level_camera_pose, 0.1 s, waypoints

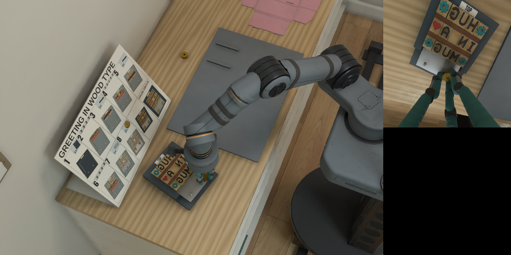R -63 1606 673, 0 100 -1, -55 0 84, 23. Base. Camera 1644, -6 88 47, 100 6 0
R484902418500600499445500584023 B500500500

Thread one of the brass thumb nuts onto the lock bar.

R484902418500600499448500585017
